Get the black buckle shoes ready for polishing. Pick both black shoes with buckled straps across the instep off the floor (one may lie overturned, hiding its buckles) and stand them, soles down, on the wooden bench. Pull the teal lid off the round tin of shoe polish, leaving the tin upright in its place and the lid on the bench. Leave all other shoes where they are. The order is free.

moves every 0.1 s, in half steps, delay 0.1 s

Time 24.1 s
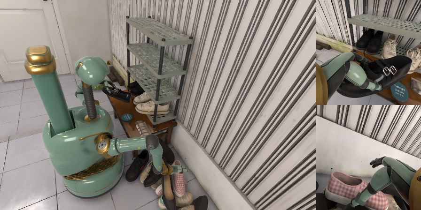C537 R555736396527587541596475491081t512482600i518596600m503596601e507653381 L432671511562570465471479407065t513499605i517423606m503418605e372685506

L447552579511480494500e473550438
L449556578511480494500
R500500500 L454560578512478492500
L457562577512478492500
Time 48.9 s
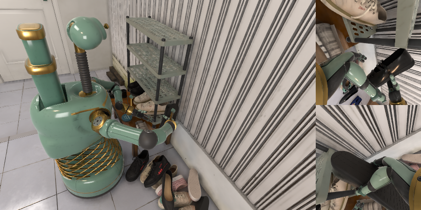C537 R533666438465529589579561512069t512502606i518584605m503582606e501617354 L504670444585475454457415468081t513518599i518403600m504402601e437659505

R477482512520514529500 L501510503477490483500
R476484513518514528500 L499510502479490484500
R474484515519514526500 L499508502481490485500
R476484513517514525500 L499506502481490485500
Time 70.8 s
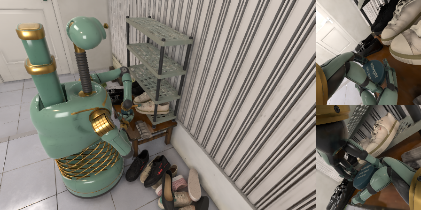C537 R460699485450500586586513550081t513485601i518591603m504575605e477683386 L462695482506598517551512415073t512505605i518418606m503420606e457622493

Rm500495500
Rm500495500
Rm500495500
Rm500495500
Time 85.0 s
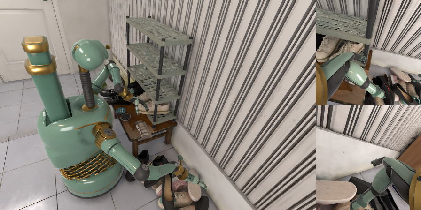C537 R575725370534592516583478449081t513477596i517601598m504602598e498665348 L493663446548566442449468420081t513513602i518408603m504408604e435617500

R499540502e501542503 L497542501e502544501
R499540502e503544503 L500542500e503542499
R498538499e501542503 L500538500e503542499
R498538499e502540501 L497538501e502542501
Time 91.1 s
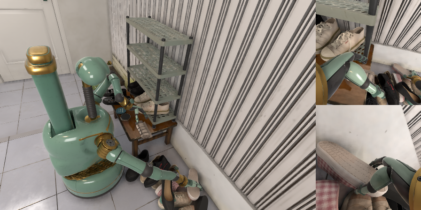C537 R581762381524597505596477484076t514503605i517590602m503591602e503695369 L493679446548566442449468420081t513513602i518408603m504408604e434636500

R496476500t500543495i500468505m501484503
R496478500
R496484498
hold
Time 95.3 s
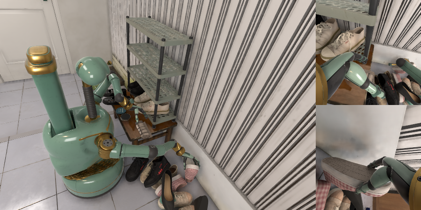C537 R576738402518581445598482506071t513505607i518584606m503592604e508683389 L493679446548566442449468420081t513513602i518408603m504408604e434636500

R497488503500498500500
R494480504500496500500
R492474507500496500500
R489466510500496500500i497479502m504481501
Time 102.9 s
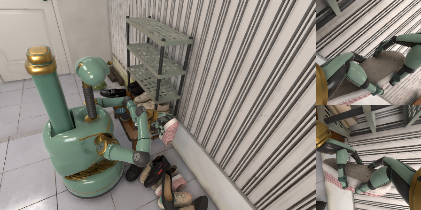C537 R528659414554581478559482579071t514505607i517584606m503592604e497647354 L531669417560479423423510437076t513506603i518414605m503421606e463672482

Rt500543493i498479503 Li499529502
hold
Lm501518498
hold
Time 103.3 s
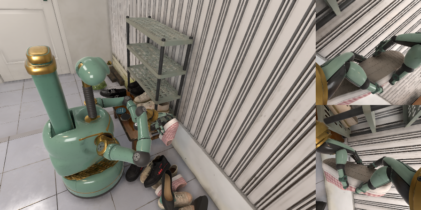C537 R528659414554581478558482579070t513505607i518582606m503592604e497647354 L531669417560479423423510438073t513504604i518416606m503421606e463672482

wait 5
Rt500522499i499491502m502490501
Rt500499500i500501500m500499500
Rt500499500i500502500m500501499 Lt500464498i499529502
Rt500498499i500502499m500503498 L499498502
Rt500498499i500504498m501504497
Rt499489496i500511495m501507495
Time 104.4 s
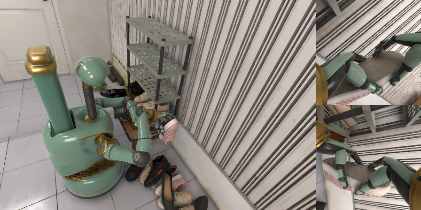C537 R528659414554581478558482579075t513502606i518583606m503595603e497647354 L531669417560479423423510438073t512504604i518416606m503420606e463672482

Rt499483494i500514493m500505497
Rt499484495i500511495m500501500
Rt500490496i500507496m500498502
Rt500495498i500505497
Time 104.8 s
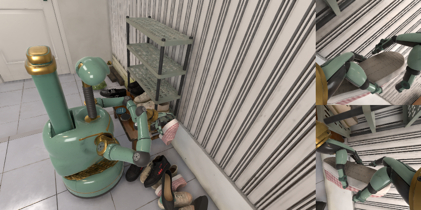C537 R528659414554581478558482579081t513487602i518592603m503600599e497647354 L531669417560479423423510438073t511504604i518416606m502420606e463672482

Ri500505497
Rt500498499m500499500
Ri500504497
Ri500504497
hold
Lt503464499i498529502
Ri500503498
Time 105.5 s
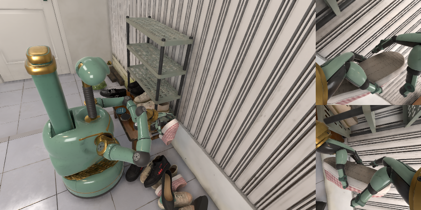C537 R528659414554581478558482579081t513482599i517595602m503598601e497647354 L531669417560479423423510438073t511504604i518416606m502420606e463672482

Ri500503498
Ri500503498
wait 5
R497494501
R492486503
R484474506
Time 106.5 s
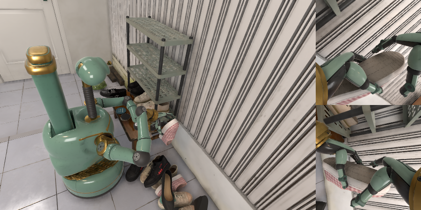C537 R528658414554581478558482579081t513482599i517595602m503598601e497646355 L531669417560479423423510438074t512505604i518416606m502420606e463672482

R479460508 Lt504464499
R477450507503500503500e497478521
R477446503506502507500
R485454493510506511500 L498498499501500498500
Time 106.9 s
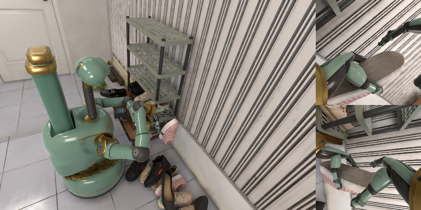C537 R525650416553582479559482579081t513482599i517595602m503598601e496642358 L531669417560479423423510438074t513505604i518416606m502421606e463672482

R497468483517510516500 L496496498504498495500
R505478478520512518500 L494496495510498492500
R509484475521514521500 L491494491517498486500
R509486475521514521500 L490492489522496479500
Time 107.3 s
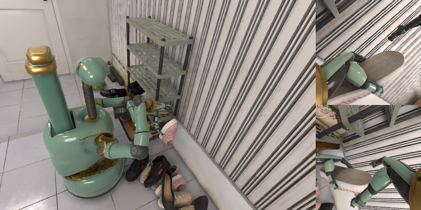C537 R523643413542590486566480573081t513482599i517595602m503598601e494640358 L530668416560480422424515437074t513505604i517416606m502421606e463671481

R509488475521512521500 L488492488528494477500t501464499m502518498e503502493
R509488475521512521500 L486492487528494477500e501500494
R509490475521512521500 L488492488529494476500e503488488
R509490475520512520500 L489492486529494476500e503488488
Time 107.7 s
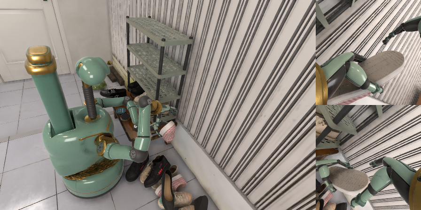C537 R525640408526597498575481563081t513482599i517595602m503598601e494641356 L528667414560485421430539440074t513505604i517416606m503421606e464670480

R509492475520512520500 L489492486528494477500
R509494475521512521500 L488494488528494477500
R509494475521512521500 L490494489527494475500
R508496477519512522500 L489494486527494475500
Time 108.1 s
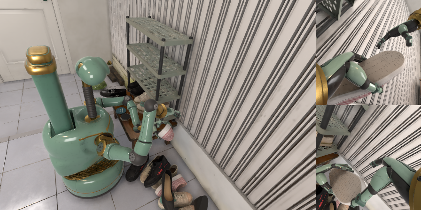C537 R527639403510599513583484553081t513482599i517595602m503598601e493643353 L526666411561492422442563448074t513505604i518416606m503421606e464667478

R506498476519512522500 L489494486528492477500
R505500478521512522500 L488494488528492477500
R507502479521512522500 L488496488527494475500
R507504479519512522500 L489496486527494475500
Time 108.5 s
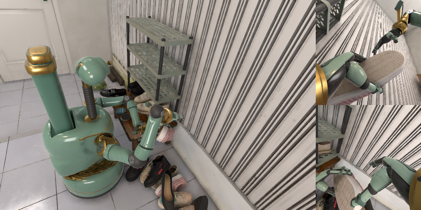C537 R528638398495596528590492543081t513482599i517595602m503598601e493644351 L524665408565496424458582461074t513505604i518416606m503421606e464665475

R507504479519512522500 L489496486527492475500
R506506481521512522500 L486496487527492475500
R504510482520510524500 L486496487526492477500t500465499m501519498
R504512482518510523500 L489498486526492477500
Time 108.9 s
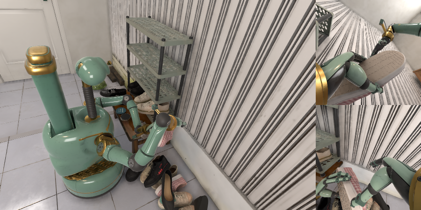C537 R530639394482588543594502534081t513482599i517595602m503598601e493647349 L522665405568499427477595477074t513505604i518416606m503421606e464662473

R504512482518510523500 L489498486527492475500e501500492
R503514484518510523500 L489498486525492474500e501510503
R502516486517510525500 L488498488525492474500e502504495
R499518487516508527500 L488500488525492474500e501498494
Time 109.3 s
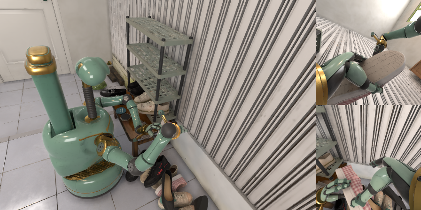C537 R530642390471577557595515529081t513482599i517595602m503598601e493650346 L520665402573500431496600496074t513505604i518416606m503421606e464661472

R497520488516508527500 L487500485525492474500e502504496
R495522491515508526500 L489502486525490474500e501504498
R493522492514506528500 L488502488525490474500e501502498
R492522494514504528500 L489502486525492474500e501502498
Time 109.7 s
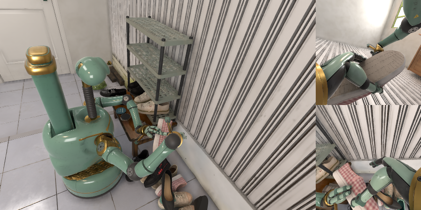C537 R530646388460562568592531526081t513482599i517595602m503598601e492655343 L517665399577497436516598515074t513505604i518416606m503421606e464661471

R489524495514504528500 L489502486525492474500e500502500
R486524496511504529500 L489502486525492474500e500502500
R486522498511502529500 L488502488523492473500e499496497
R487520501509502524500 L488502488523492473500e501496494
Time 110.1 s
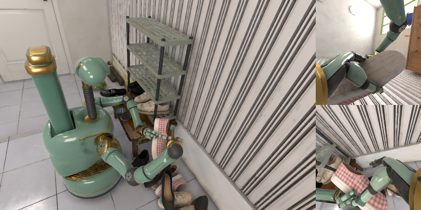C537 R528651387451544575584548527081t513482599i517595602m503598601e491659340 L515666396580493441533588535074t513505604i518416606m503421606e464661471

R489514500506500516500 L490502489521494477500e501496494
R494506499503500508500 L492502490517496481500e500502500
L494502493512496488500e500502500
R497500501 L496500498506498492500e500502500
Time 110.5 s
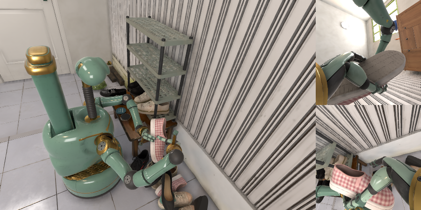C537 R526653387446533577577557529081t513482599i517595602m503598601e489662339 L513666393581488443545574549074t513505604i518416606m503421606e464660471

R497500501500500500500
hold
hold
R493506510501498503500t500499499i500503497m500501499
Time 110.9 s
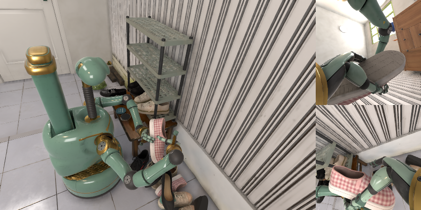C537 R526654387446533578577557529081t513482599i517595602m503598601e489662338 L513666393582487444547571552074t513505604i518416606m503421606e464660471

R488512523501496507500i500503497
R482516531501494507500i501503497
R477518536501496507500i501503497
R475516535500498504500i501503497
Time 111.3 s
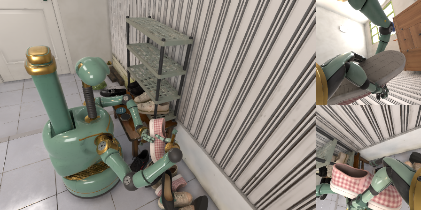C537 R523656392442530576573560532081t513481598i518595602m503598600e489663338 L513666393582487444547571552074t513505604i518416606m503421606e464660471

R477512531i500503497 L498498499500498500500
R480510526i500503497
R482508520i500503497
R488504512i500503497
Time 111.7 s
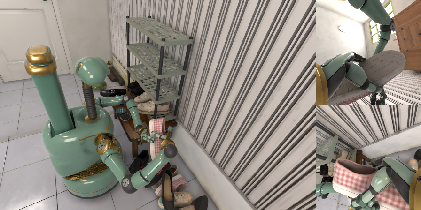C537 R518659399441529576572561532081t513481598i518595602m503598600e487665336 L513666393582487444547571552074t513505604i518416606m503421606e464660471

Ri500503497
Ri500503497 Lt499466499
Rt500502502i500496502m500496503
Rt500504503i500490504
Rm500495503
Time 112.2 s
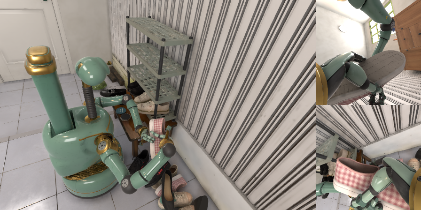C537 R517660400441529576572561532081t513481599i517594602m503598601e487666336 L513666393582487444547571552074t513505604i518416606m503421606e464660471

Rt500504502m500495503
Rt500506503i500501500m500495503
Rm500495502
Rt500506502m500494500
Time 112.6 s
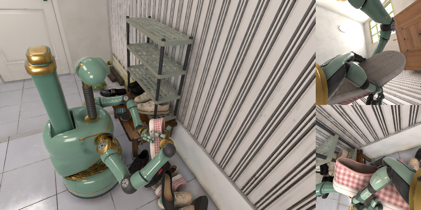C537 R517660399441529576572561532081t513486602i518586605m503591605e487666336 L513666393582487444547571552073t513505604i518416606m503421606e464660471

Rt500505502m500495500
Rm500495500
Rt500504501m500495500
Rt500505500m500495500
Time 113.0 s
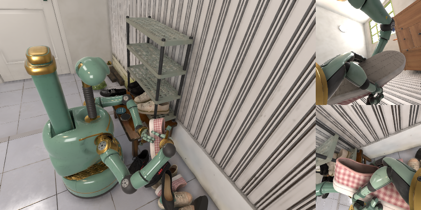C537 R517660399441529576572561532081t513492604i518587605m504585605e487666336 L513666393582487444547571552073t513505604i518416606m503421606e464660471

Rt500501500m500495500
Rm500495500
Rm500495500
Rm500495500
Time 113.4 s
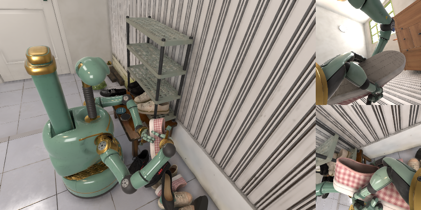C537 R517660399441529576572561532077t513493604i518588605m504578605e487666336 L513666393582487444547571552073t513505604i518416606m503421606e464660471

Rm500499500
Rt500519503i500489503m500495500
Rt501537500i499478504m500489499
Rt502550494i499469502m500484497
R497500501500500500500i499472501
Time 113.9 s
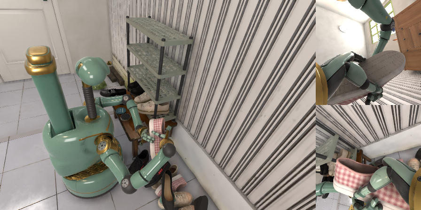C537 R517660399441529576572561532071t513495605i518583606m504575605e487666336 L513666393582487444547571552073t513505604i518416606m503421606e464660471

Rt503549493i499475501m500484497
Rt503550493i499479501
hold
Lt499475501i499522502m501514499
Lt500491501i499507501m500505500
Lt500501500i500499500m500499500
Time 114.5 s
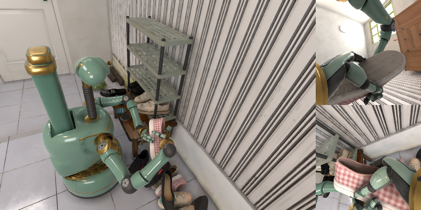C537 R517660399441528575571562533068t513496605i518579607m503574605e487666336 L513666393582486444547571552074t513505604i518416606m503421606e464660471

Lt499502500i500498500m500498500
Lt499503500i500498500m500497500
Rt501544491i499479499 Lt498502500i499500500m500496500
Lt498507497i499492495m500488497
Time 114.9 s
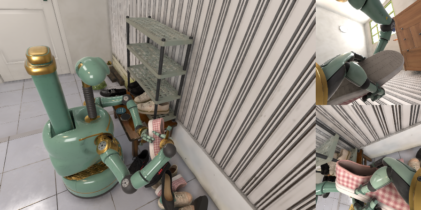C537 R517659399441528576571562533059t514502606i518574608m503574605e487666336 L513666393582486444547571552081t515510603i519410604m503418606e464660471

Lt497506497i499491494m500489497
Lt497504497i499491493m500492497
Lt499501498i500494494
Lt499499499i500501499
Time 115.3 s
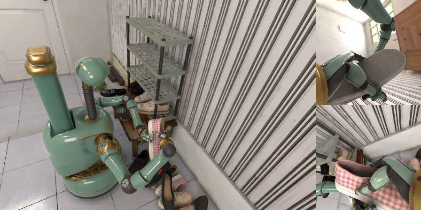C537 R517660399441529576572561533058t512502606i518571608m503574605e487666336 L513666393582487444547571552081t514519600i517403600m503407603e464660471

Lt498498500i500504503
Rt505544491i499482499m501484497 L497500501t496498500
L497500501t500499500
Lt502499501
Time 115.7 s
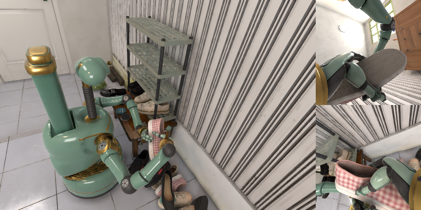C537 R517660400441529576572561533058t512502606i518572608m503574605e487666336 L513666393582487444547571552081t512517599i517404601m503406603e464660471

hold
L497500501t500499501
L488502508t499499501
L476502515
